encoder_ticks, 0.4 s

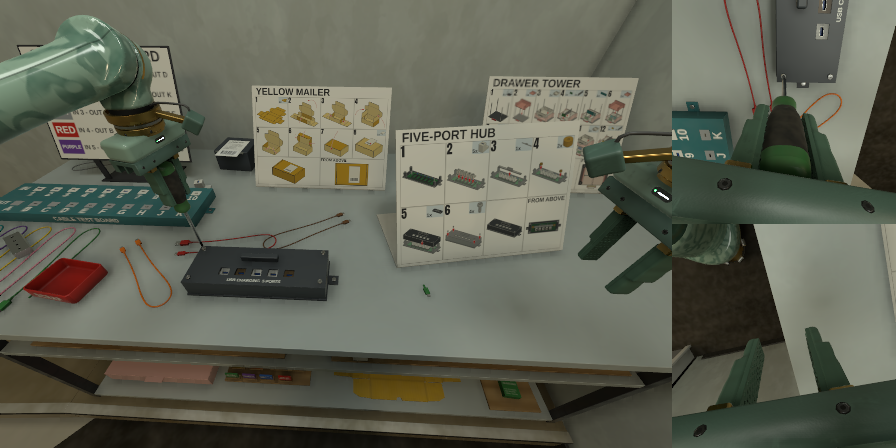R joints 125 71 -93 125 -117 129 -80, 377 -314 230, 0 -1 -100, 100 -1 0, 39. L joints 108 50 -84 87 140 -129 -19, 539 318 200, 0 1 -100, -98 21 0, 29. Torso joints 284. Base. Camera 171 4 475, 74 4 -68, 5 -100 0
3466,2858,995,3469,711,3517,1134,39,3272,2622,1090,3041,3643,586,1836,29,284,0,0,2048

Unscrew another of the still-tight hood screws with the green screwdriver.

3466,2858,995,3468,711,3517,1133,39,3185,2611,1220,3044,3652,484,1338,19,284,0,0,2048
